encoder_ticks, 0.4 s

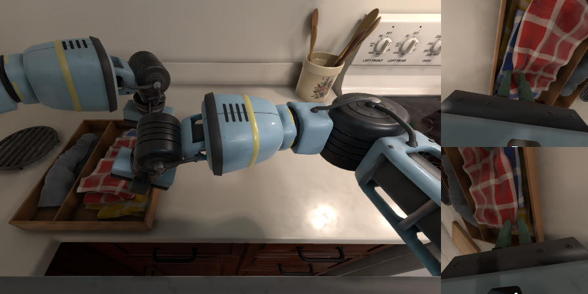R joints 104 -2 -92 96 -109 61 -76, 388 198 974, 13 49 -86, 0 -87 -50, 15. L joints 120 28 -109 87 -85 90 58, 527 200 972, -6 24 -97, -1 97 24, 15. Torso joints 459. Base. Head 0 49. Camera 159 1 1373, 66 0 -75, 0 -100 0
3236,2031,1001,3146,811,2740,1178,15,3414,2368,808,3043,1081,3071,2709,15,459,0,0,2048,2048,2602

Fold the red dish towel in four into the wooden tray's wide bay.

3262,2056,1026,3178,840,2763,1177,15,3438,2352,828,3037,1104,3103,2715,15,459,0,0,2048,2049,2602
